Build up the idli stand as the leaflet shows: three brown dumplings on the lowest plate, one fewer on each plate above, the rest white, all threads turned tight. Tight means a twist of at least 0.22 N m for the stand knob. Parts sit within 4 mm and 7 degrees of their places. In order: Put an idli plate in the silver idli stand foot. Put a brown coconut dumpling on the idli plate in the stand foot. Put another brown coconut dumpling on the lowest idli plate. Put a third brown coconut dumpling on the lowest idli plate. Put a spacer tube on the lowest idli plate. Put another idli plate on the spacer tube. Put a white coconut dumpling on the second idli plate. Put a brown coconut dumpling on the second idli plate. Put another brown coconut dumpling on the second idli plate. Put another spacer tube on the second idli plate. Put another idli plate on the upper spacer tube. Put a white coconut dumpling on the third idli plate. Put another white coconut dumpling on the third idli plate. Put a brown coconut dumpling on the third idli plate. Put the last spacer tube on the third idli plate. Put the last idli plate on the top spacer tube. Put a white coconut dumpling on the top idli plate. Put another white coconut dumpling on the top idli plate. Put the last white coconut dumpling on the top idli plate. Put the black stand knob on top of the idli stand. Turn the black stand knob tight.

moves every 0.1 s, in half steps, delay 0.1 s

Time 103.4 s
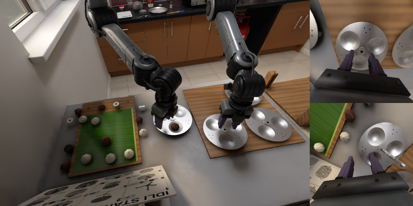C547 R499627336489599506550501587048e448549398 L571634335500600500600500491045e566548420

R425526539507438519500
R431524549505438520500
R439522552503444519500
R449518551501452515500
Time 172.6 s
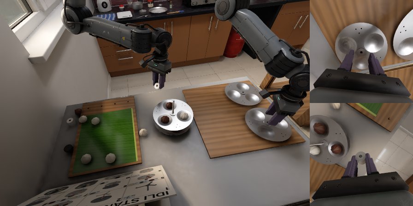C547 R504616384488597480418501557027e427548403 L619634342500600500530500595045e574545413

R534454441458454523500
R531454422454454520500
R529452410453454514500
R528452406453454509500e539436374
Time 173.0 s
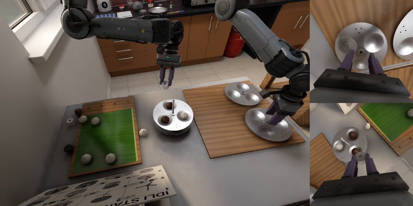C547 R511606369486581444403500524027e438542380 L619634342500600500530500595045e574545413

R523468415458460505500e545422378
R519490430465468501500e558422400
R512510456479480502500e553446441
R504522480492492502500e535476476
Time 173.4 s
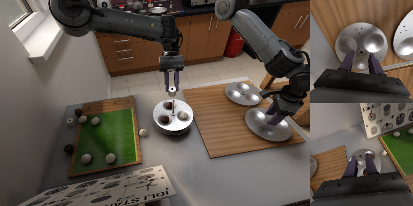C547 R516600352504560420400501496027e450526358 L619634342500600500530500595045e574545413

R501520497498498501500
hold
R500502500
hold
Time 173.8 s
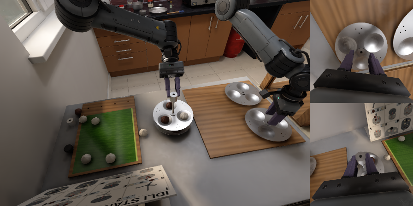C547 R516604351505559419400500494027e452526358 L619634342500600500530500595045e574545413

hold
R502504504
R503508505
R503512505
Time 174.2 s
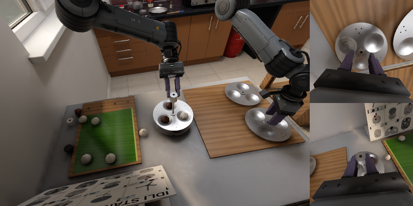C547 R516605351505559419400500494027e453526358 L619634342500600500530500595045e574545413

R498516501
R493514499
R493508499
R502506499
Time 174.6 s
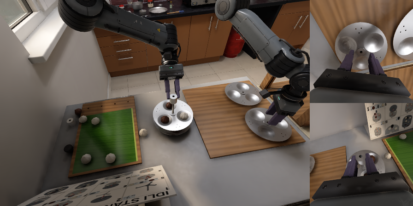C547 R516607351505559419400500494027e454525358 L619634342500600500530500595045e574545413

R512506501
R503510501
R492512502
R494514501
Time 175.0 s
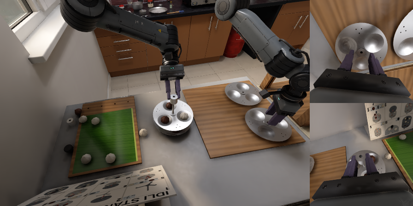C547 R517607351505558418400500494027e455526358 L619634342500600500530500595045e574545413

R498516501
hold
hold
hold
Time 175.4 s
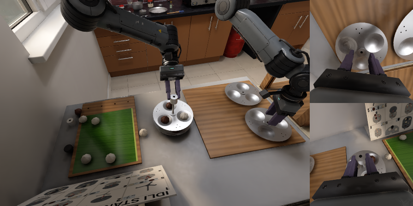C547 R517607351505557418400500494027e456526359 L619634342500600500530500595045e574545413

R499506503
R498498501
R498498496
R500500491
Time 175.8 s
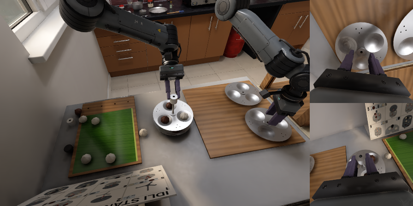C547 R516607351505559419400500494027e455526358 L619634342500600500530500595045e574545413

R501504502
R500508513
R500508504
R500506491
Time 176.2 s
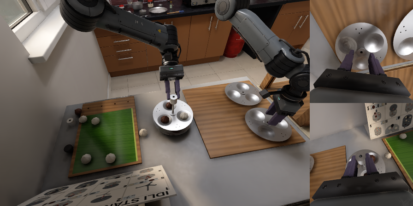C547 R516608352505559419400500494027e456526359 L619634342500600500530500595045e574545413

R501506493
R501506502
hold
hold
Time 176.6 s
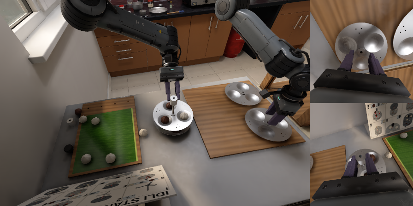C547 R516610352505559419400500494027e456526359 L619634342500600500530500595045e574545413

hold
R500508500
R500520500
R500538500 L500506500
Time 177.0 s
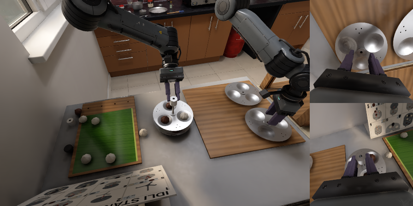C547 R516612351505559419400500494027e458525359 L619634342500600500530500595045e574545413

R501552502 L502514499
R501554502 L502522499
R501550502 L502528499
R500536500 L500526500
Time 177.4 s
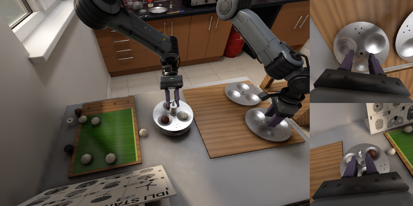C547 R517623351505559419400500494027e466526363 L619639342500600500530500595045e576544410

R500520500500498500511 L500518500500500500471
R500510500
hold
L501500502
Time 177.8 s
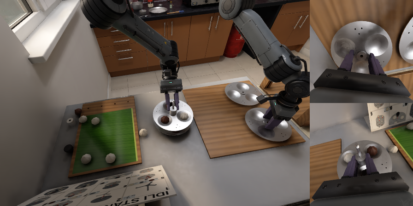C547 R517626351505558419400500494027e468527364 L619641342500600500530500595045e577543409

hold
R500500500 L500500500
hold
hold
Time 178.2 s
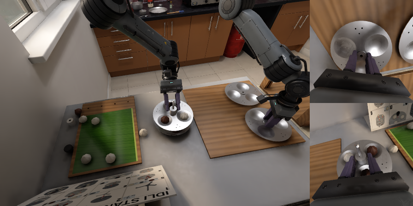C547 R517626351505558419400500493038e468527364 L619641342500600500530500595027e576543409

R499498503
R498492510 L500490500
R498486523500502500500 L500478500
R494472543502504499500 L496456500500502500500
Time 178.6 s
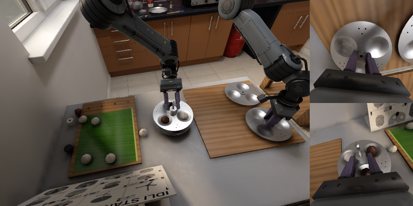C547 R516624354505559419400500494038e466528364 L619639342500600500531500595027e576544410

R486462558504506500500 L489436501500504500500
R463468543509522500500 L470426503500510500500
R440484518515540499500 L449424505500518500500
R420502490521554497500 L425436506500528500500
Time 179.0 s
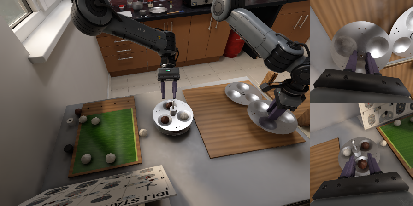C547 R509618363492565424401500511038e451535368 L613623343501600499538500592027e571548420

R412514474523560493516 L409454509503534501500
R411518468522562491500 L400468509503538501500
R417518467522562489500 L398476510501540502500
R423516464520562486500 L396478511501540502500
